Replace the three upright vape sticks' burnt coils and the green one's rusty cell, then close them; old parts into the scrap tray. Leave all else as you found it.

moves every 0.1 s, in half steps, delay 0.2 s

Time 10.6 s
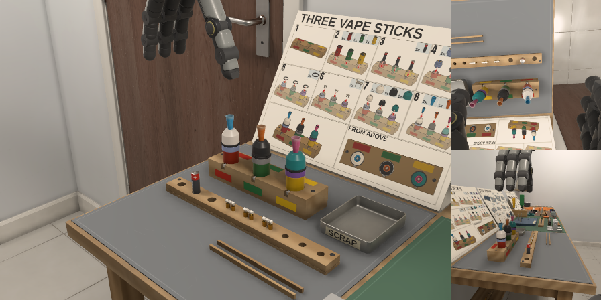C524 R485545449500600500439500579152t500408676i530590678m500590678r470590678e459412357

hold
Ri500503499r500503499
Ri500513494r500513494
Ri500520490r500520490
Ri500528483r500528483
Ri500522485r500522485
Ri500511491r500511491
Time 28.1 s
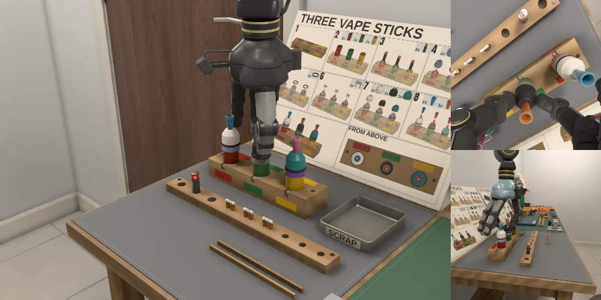C524 R512582449500600500484500599026t500474676i530602674m500524678r470600675e486431372

R500500500500550500500t500499500m500501500
R498500499500574500500t500499500
R498500499500592500500t500497500m500503500e469494520
R498500499500600500500t500493500i500507496m500506500r500508495
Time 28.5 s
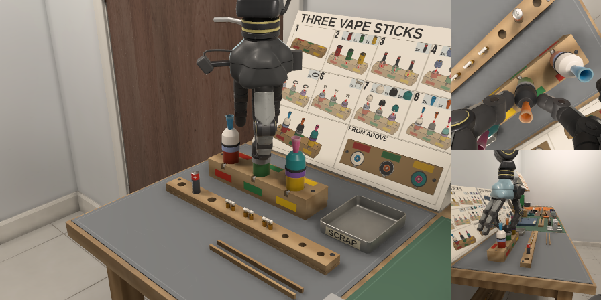C524 R512582449500600500510500600030t500472676i530603673m500525678r470602674e481430374

R500500500500602500500t500494500i500514491r500514491
R500498500500600500500t500496500i500516489r500518488
R500498500500600500500t500499500i500513490r500513490
R501500498502600501500i500509493r500509492
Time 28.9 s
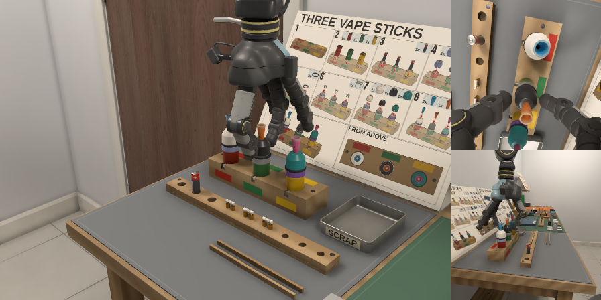C524 R512582449500600500576500565041t500467676i530612667m500531678r470611668e473429380

R498500499500598500500t500502500i500506495m500498500r500506494
R498500499500584500500t500506500m500495500
R500500500500566500500
R501500498500544500500t500506500m500495500
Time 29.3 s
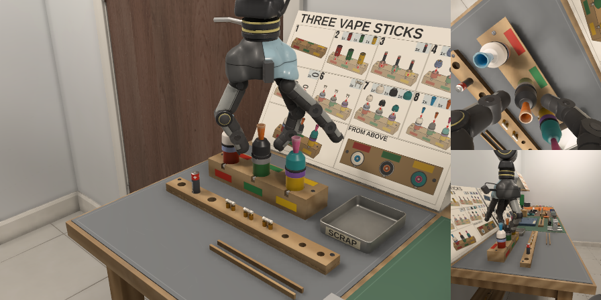C524 R512582449500600500600500496040t500467676i530624658m500531678r470623658e465429385

R500500500500524500500t500506500m500495500
R500500500500502500500m500495500
R500500500500484500500t500503499m500495499r500500501
R500500500501458498500t500505498i500496503m500490497r500498502
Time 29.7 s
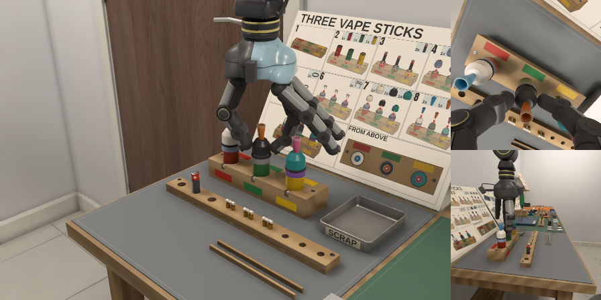C524 R512582449500600500594501467029t500474676i530625657m500526678r470624657e463429387

R500500500501434498500t500508497i500492507m500487495r500493506
R500498500498416499500i500492506r500493506
R502498501498406499500t500509497i500492506m500486495r500492506
R500498500500400500500i500492506r500492506
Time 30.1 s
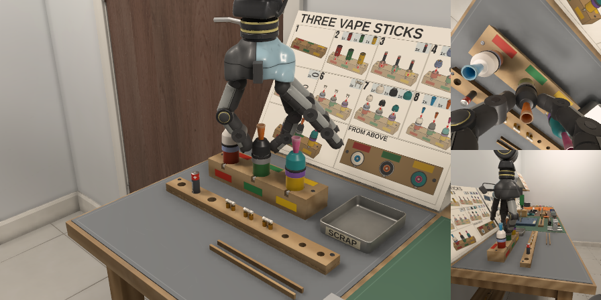C524 R512582449500600500600500504026t500475676i530620661m500524678r470621660e468429384

R500498500499400502500i500492505r500492506
R502498501499400502500i500492505r500492505
R500498500500400500500i500492505r500492505
R500498500502400501500i500492505m500487496r500492505
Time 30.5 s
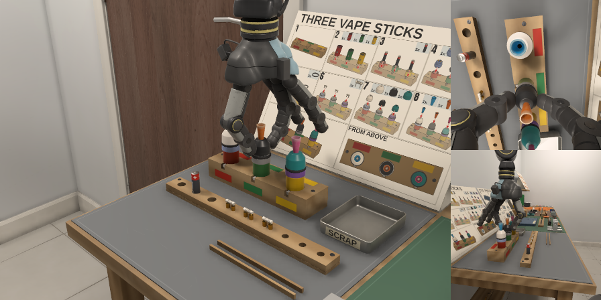C524 R512582449500600500569500572026t500475676i530609669m500524678r470612667e476430378

R500498500500402500500i500492504r500492505
R500498500500418500500i500495502r500492504
R499498502500440500500i500497501r500494503
R499498502500468500500i500496502r500495502
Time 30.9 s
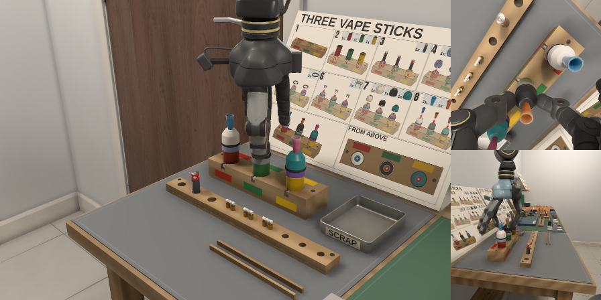C524 R512582449500600500502500600026t500475676i530599674m500524678r470602673e484431373

R500498500
hold
hold
R500498500500504500500t500505499m500493498
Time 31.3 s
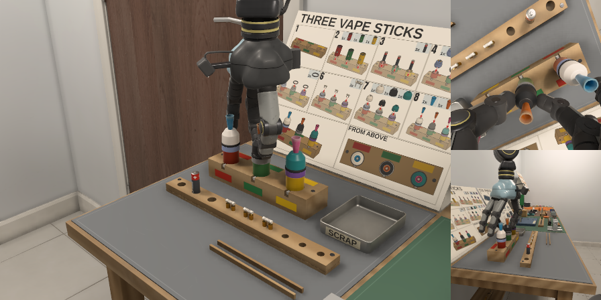C524 R512582449500600500481500598026t500474676i530595676m500524678r470596676e486431372

R500498500500512500500t500499500i500501500m500499500
R500498500500530500500m500501500
R500500500500550500500
R498500499499572502500t500500499m500501500e480494514
